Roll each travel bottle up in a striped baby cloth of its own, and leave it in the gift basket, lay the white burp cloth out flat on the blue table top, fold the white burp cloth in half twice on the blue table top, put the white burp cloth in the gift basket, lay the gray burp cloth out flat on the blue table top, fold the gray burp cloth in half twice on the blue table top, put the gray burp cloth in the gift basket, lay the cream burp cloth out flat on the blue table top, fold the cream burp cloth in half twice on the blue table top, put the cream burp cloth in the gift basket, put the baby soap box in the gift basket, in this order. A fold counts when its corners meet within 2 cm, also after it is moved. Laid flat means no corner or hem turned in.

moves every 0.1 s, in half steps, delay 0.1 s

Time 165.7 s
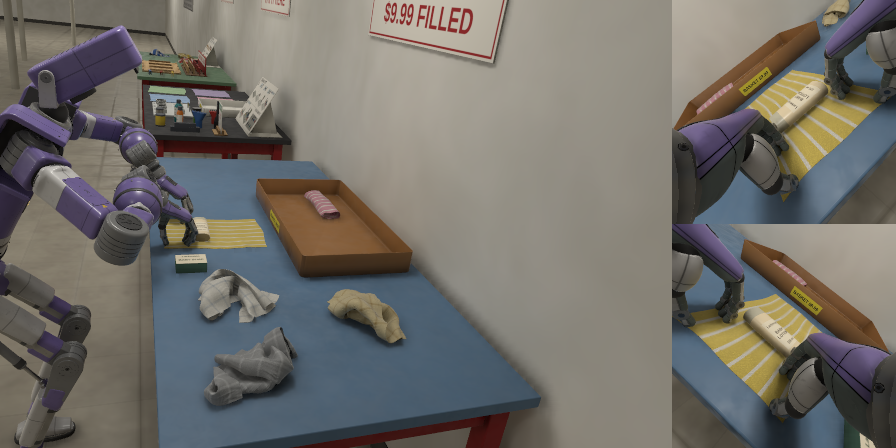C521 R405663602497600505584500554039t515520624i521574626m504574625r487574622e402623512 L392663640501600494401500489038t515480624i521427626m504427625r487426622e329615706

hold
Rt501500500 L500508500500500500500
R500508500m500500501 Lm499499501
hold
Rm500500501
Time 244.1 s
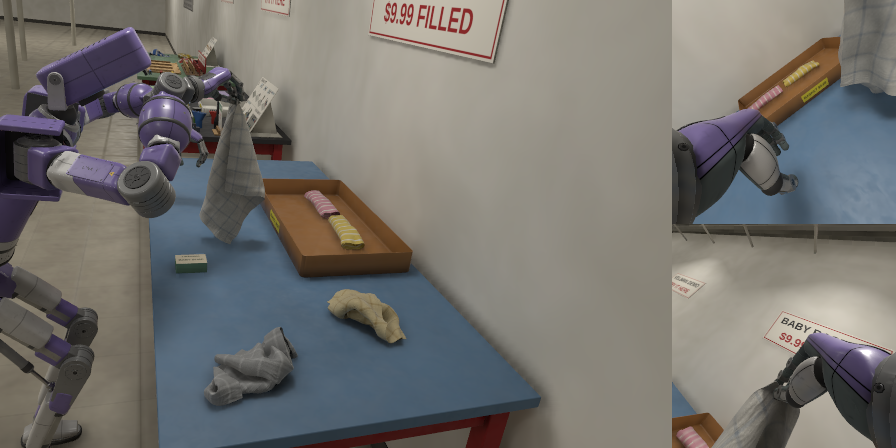C521 R439557617551556565534417544000t516536625i521549625m502549626r487547622e416593512 L394626676501600493402500479039t515480624i521426625m504426625r487426622e304595710

hold
hold
hold
hold
hold
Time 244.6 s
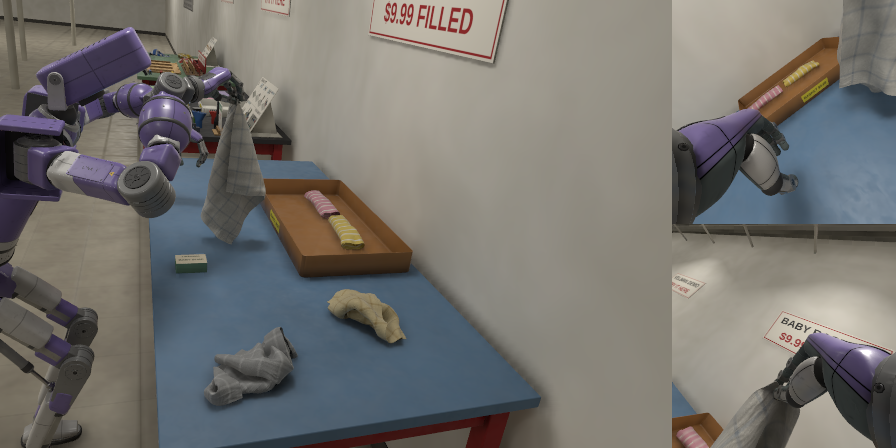C521 R439557617551556565534417544000t516536625i521549625m502549626r487547622e416593512 L394626676501600493402500479039t515480624i521426625m504426625r487426622e304595710

hold
hold
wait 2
L504500501496500499500t500501500
L508500501490500498500r501499500
L513500500484502496500
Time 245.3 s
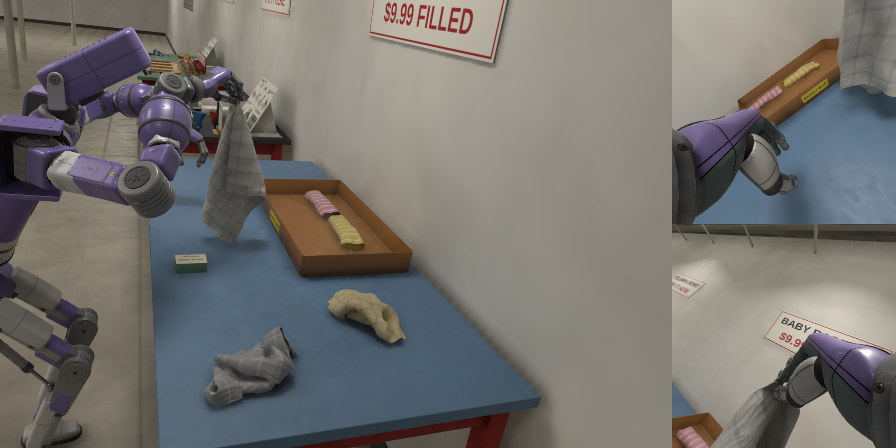C521 R439557617551556565534417544000t516536625i521549625m502549626r487547622e416593512 L394626676502599490402500479040t514480624i521426625m504426625r487426622e304595710

L518502498481502495500t501502500i500499500m500499500r500498500
L524504498474502495500
L529504496470504495500i500498500m500498500
L530504494469504493500r500499500
L531504492470502494500t500502500r500499500
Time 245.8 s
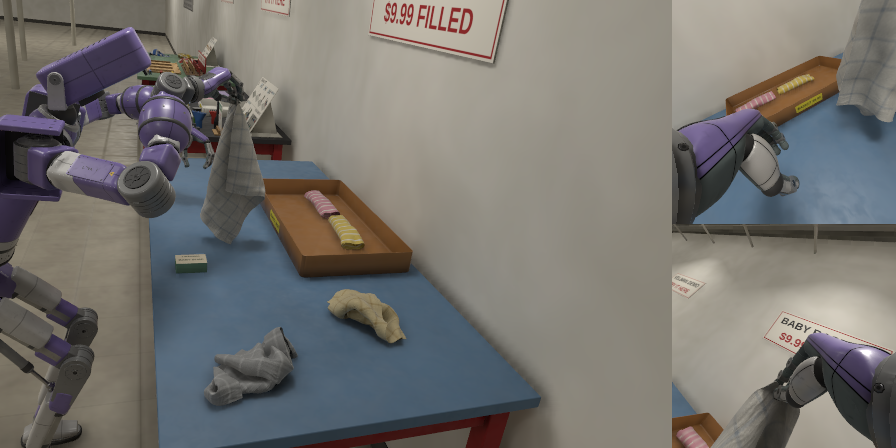C521 R439557617551556565534417545000t516536625i521549625m502549626r487547622e416593512 L401627675506594467402499482043t515482624i521424625m504424625r487424622e304596710

L531504490470502494500r500499500
L530506488470502495500i500499500m500499500r500498500
L530508488468502495500
L533506486469504493500t500501500i500498500m500498500
L533508484470504494500r500499500
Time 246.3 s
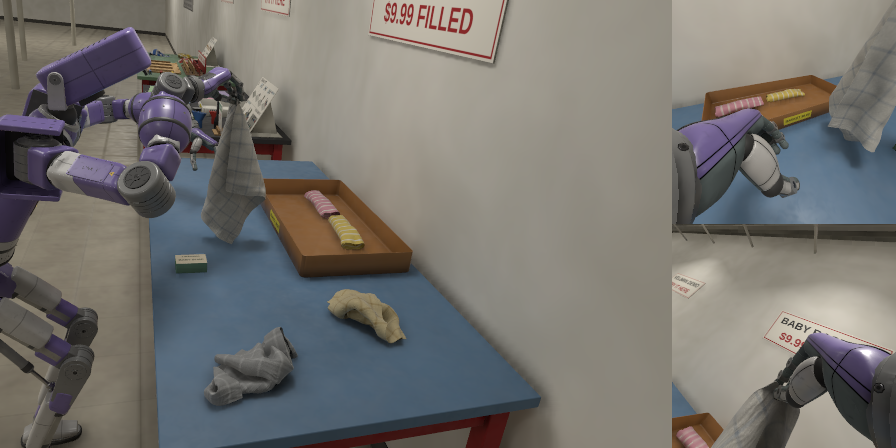C521 R439557617551556565534417545000t516536625i521549625m502549626r487547622e416593512 L409628670509581442401500484046t515484624i521423625m504422625r487422622e308600710

L534508483468502495500t500502500i500498500r500499500
L532508482468502495500r500499500
L533510480470504495500
L534512476470504495500
L536512472470502495500m500499500r500499500e530526494
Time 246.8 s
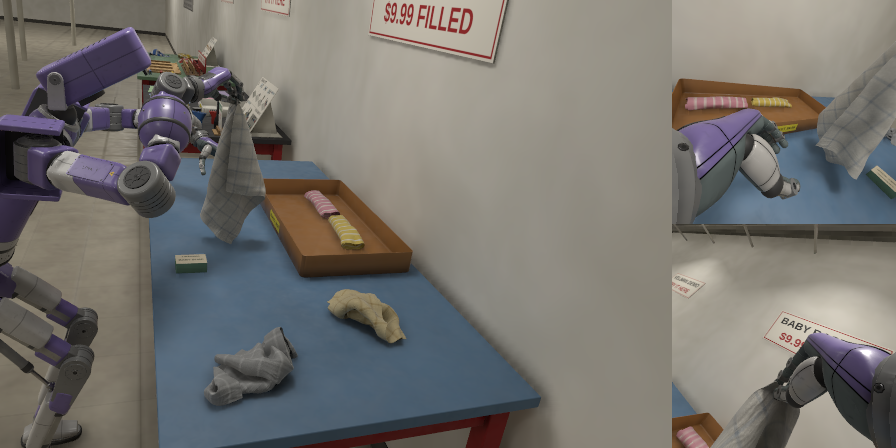C521 R439557617551556565534417545000t516536625i521549625m502549626r487547622e416593512 L418629664510561422401500488049t515486624i521421625m504421625r487421622e316607709

L534512470468502495500
L535512468468502495500
L536516466467502497500
L536516464469502497500t500501500i500499500
L535516462469502497500
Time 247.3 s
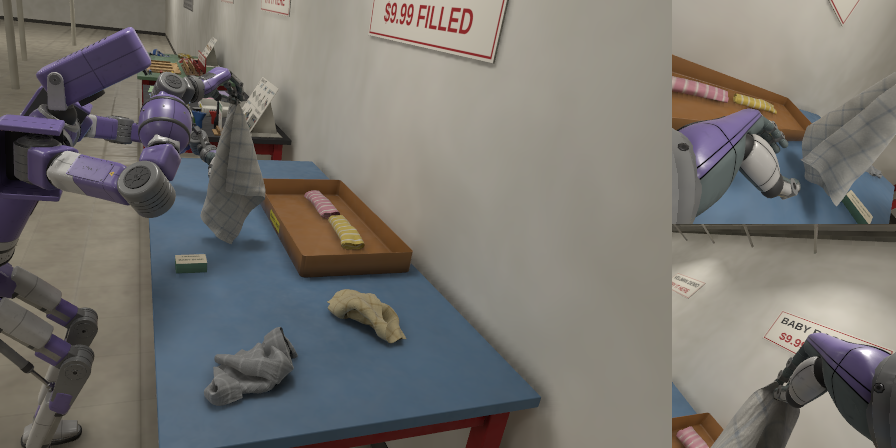C521 R439557617551556565534417545000t516536625i521549625m502549626r487547622e416593512 L428632654509534406400500490051t515486624i521420625m504420625r487420622e325617706

L533516461469502497500
L533516463471502498500
L529512468475502497500
L520508473484502498500
L513508481487500500500
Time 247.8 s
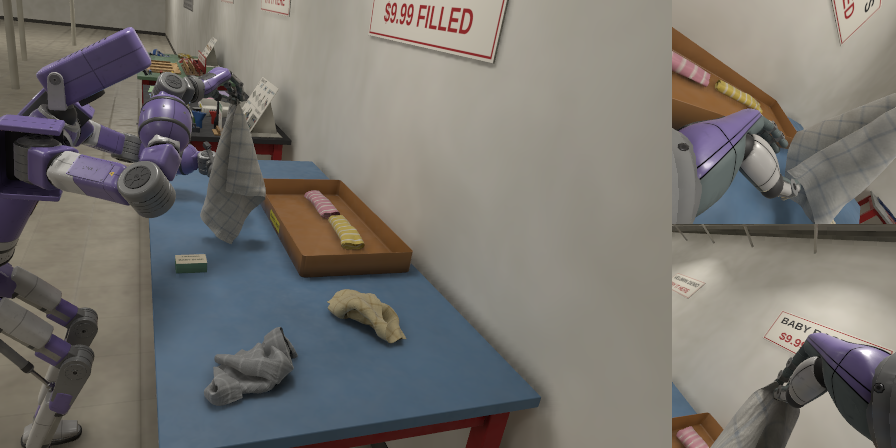C521 R439557617551556565534417545000t516536625i521549625m502549626r487547622e416593512 L436635646508513401400500492051t515486624i521420625m504420625r487420622e333629699

L508504490
L503502497498500499500
hold
hold
L499502496i500501500
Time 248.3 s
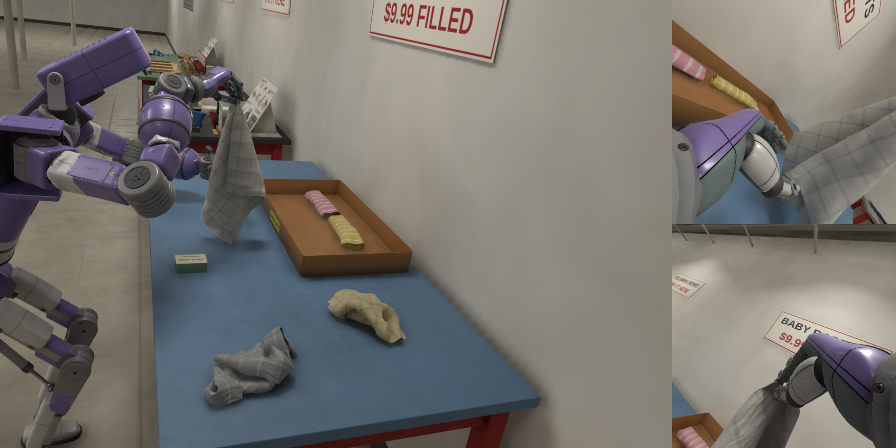C521 R439557617551556565534417544000t516536625i521549625m502549626r487547622e416593512 L436635645508510401400500492051t515486624i521420625m504420625r487420622e334631697

L500502489t500498500i500502500m500502500r500502500
L500502483t500493500i500503500
L501502479t500498500i500502500
L501504473t500496500i500503500m500502500r500503500
L501504468t501486498i499508499m501505499r500506500
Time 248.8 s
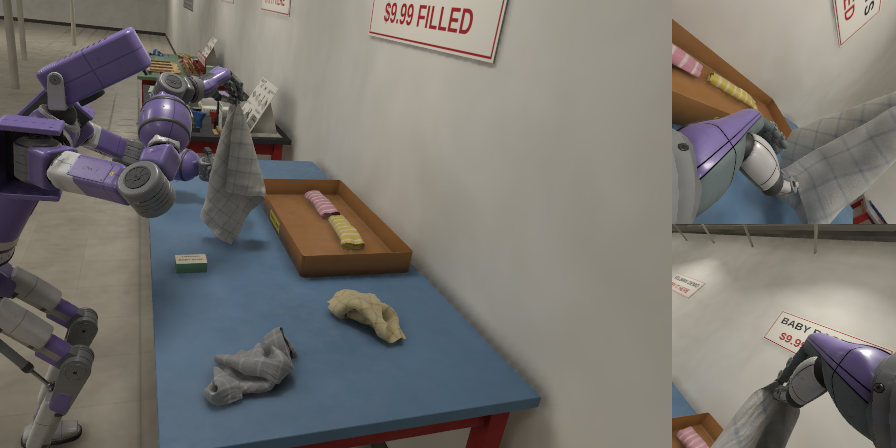C521 R439557617551556565534417544000t516536625i521549625m502549626r487547622e416593512 L436635640508510401400500492044t515482624i521423625m504423625r487422622e335632696

L502504467t500496500i500504500m500504500r500504500
L503502469t500498500m500501500r500505500
L501502479t501490498i500507499m500504499r500505500
L500500487t500498501i500503501m500504501
Li500503501m500504501r500503500
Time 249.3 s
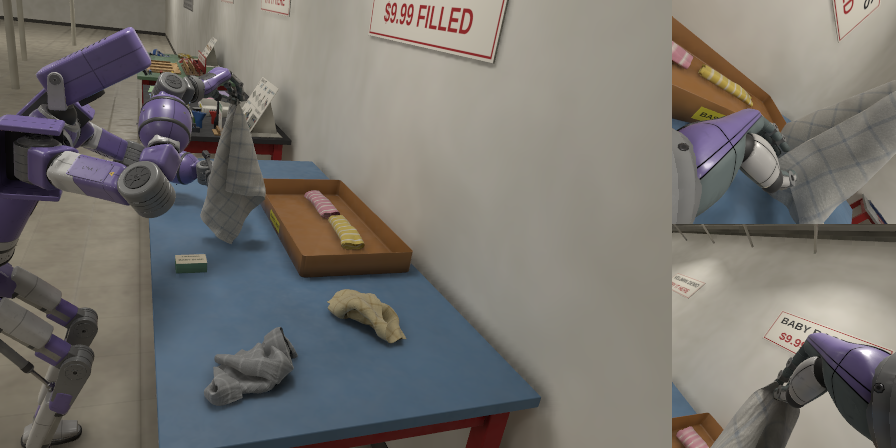C521 R439557617551556565534417544000t516536625i521549625m502549626r487547622e416593512 L437636634508511401400500492026t516471624i521431625m504429625r487431622e336633695

Lm500503501
L500500500t500491498i500506499m500503499r500505500
Lt500498500i500503500m500503500r500502500
Lt500498500i500502500m500501500r500503500
Lt501488497i500508498m500505499
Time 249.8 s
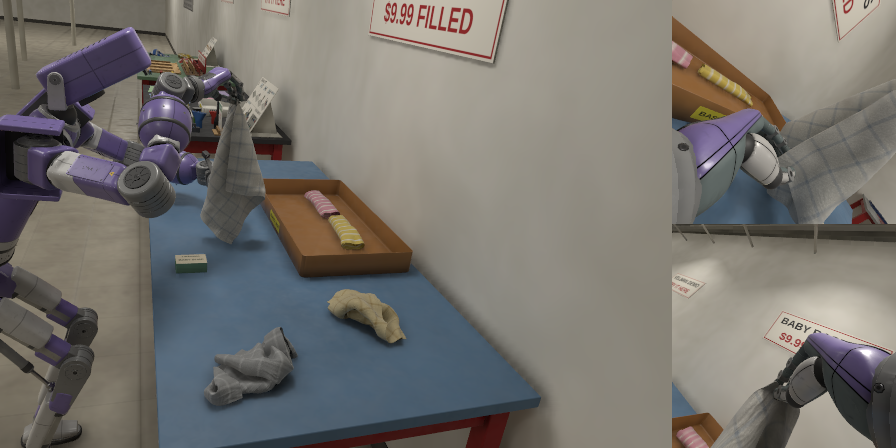C521 R439557617551556565534417544000t516536625i521549625m502549626r487547622e416593512 L437636634508511401400500492021t515470624i521435625m504433625r487434622e336633695

Lt499500500i500502500m500502500
Lt500495498i500504499m500502499
Lt501489496i499507498m500504499r500506500
Lt500500502i500502501m500504501r500505500
Lt499504503m500503501
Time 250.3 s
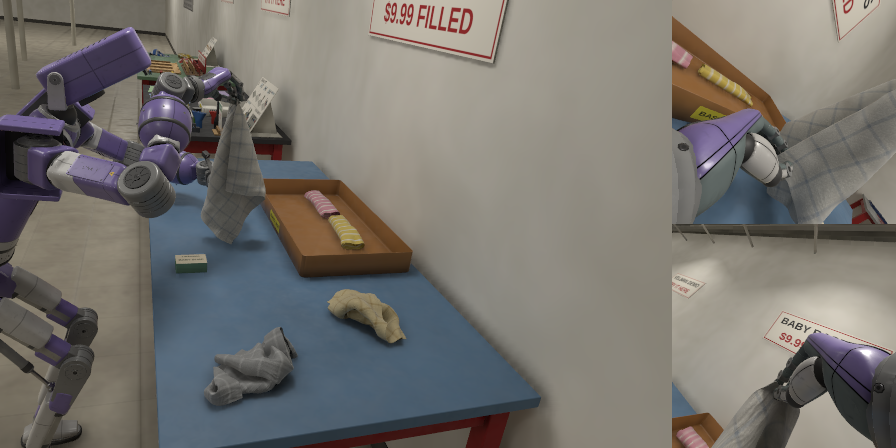C521 R439557617551556565534417544000t516536625i521549625m502549626r487547622e416593512 L437636634508511401400500492003t516459622i521443624m504439625r487440622e336633695

Lt499506502i500498501m500499500r500502500
Lt501489496i500508497m500504498r500506500
Lt500498500i500503500m500502500r500502500
Lm500503501r500501500
Lt500503501i500498501m500499501r500501500
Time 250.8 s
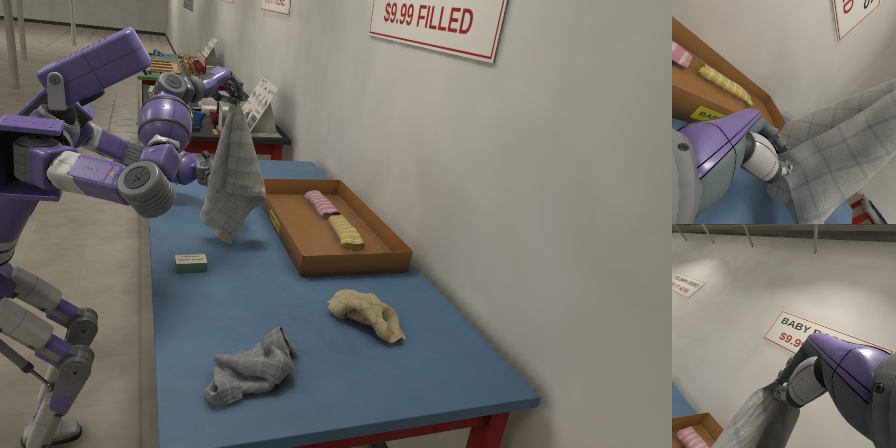C521 R439557617551556565534417544000t516536625i521549625m502549626r487547622e416593512 L437636634508511401400500492003t515461624i521444625m504442625r487444622e336633695

Lt501487495i499507497m500504498r500504500
Lt503475489i499514494m500507497
Lt504472486i499517492m501508496
Lt504472485i499518492m501506497
hold
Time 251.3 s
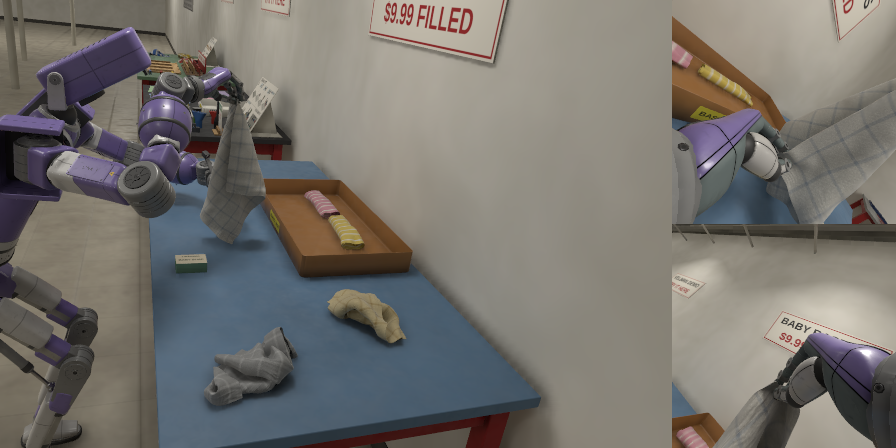C521 R439557617551556565534417544000t516536625i521549625m502549626r487547622e416593512 L437636634508511401400500492000t515456622i521445625m505447623r487448622e336633695

Lr500501500
Li499519491m500505498
hold
Lt505473485
Li500520491
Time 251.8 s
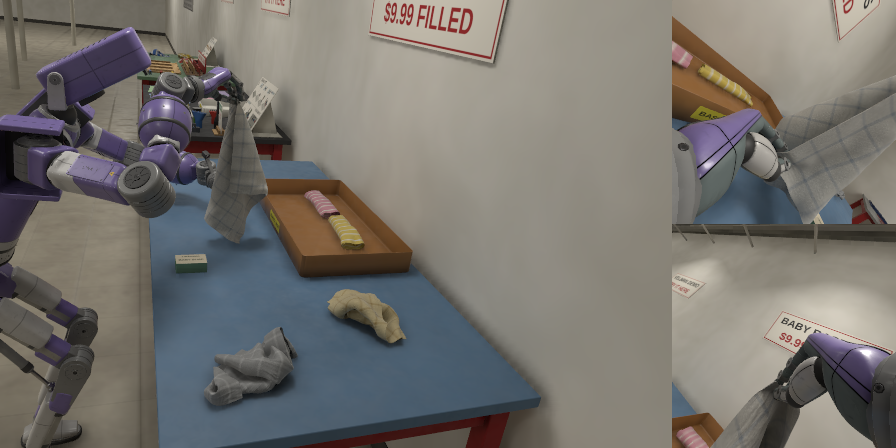C521 R439557617551556565534417544000t516536625i521549625m502549626r487547622e416593512 L437636634508511401400500492000t514455622i519444625m504447623r487449622e336633695

hold
hold
Lt505474486m500506498r500501500
hold
Li496518492
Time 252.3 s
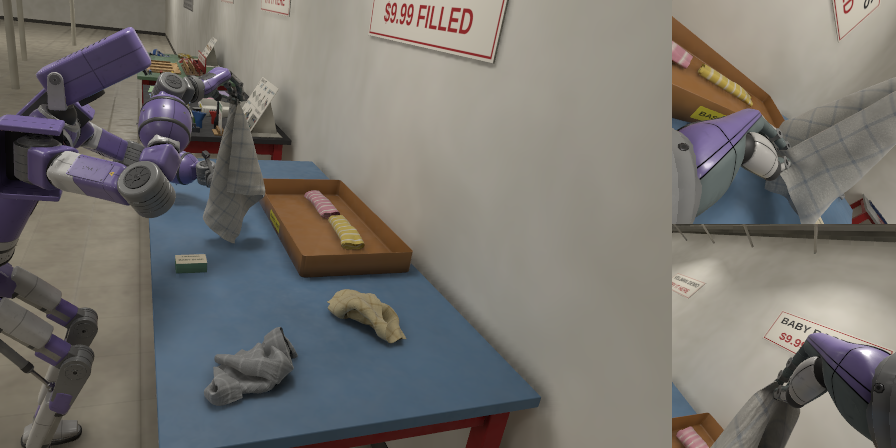C521 R439557617551556565534417544000t516536625i521549625m502549626r487547622e416593512 L437636634508511401400500492000t515453622i524447625m504447623r487449622e336633695

Lm501506497
hold
Li497519491m501506497r500501500
hold
hold
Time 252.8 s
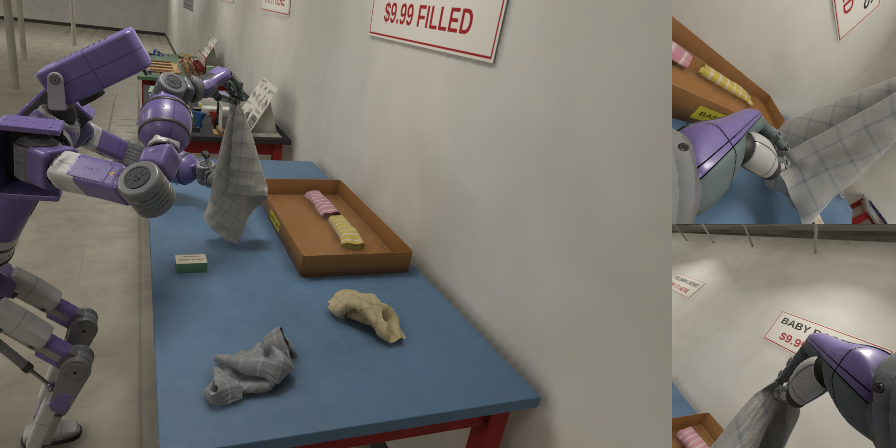C521 R439557617551556565534417544000t516536625i521549625m502549626r487547622e416593512 L437636634508511401400500492000t514454622i522447625m504447623r487450622e336633695

hold
hold
hold
hold
hold
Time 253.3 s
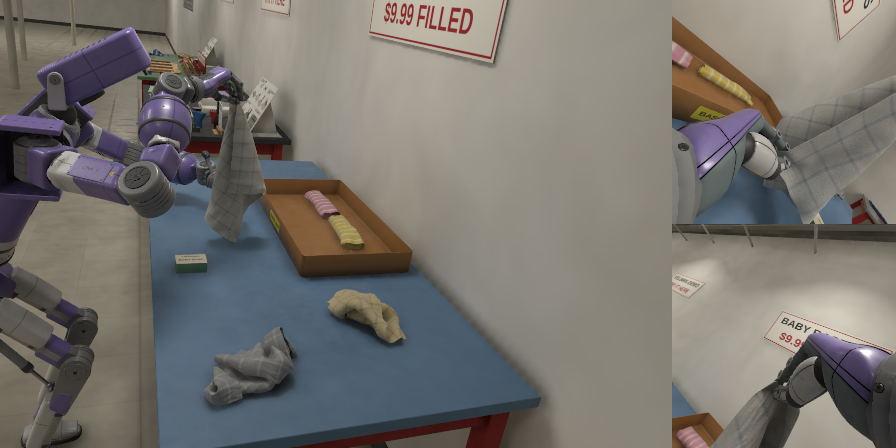C521 R439557617551556565534417544000t516536625i521549625m502549626r487547622e416593512 L437636634508511401400500492000t514454622i522447625m504447623r487450622e336633695

hold
hold
hold
hold
hold
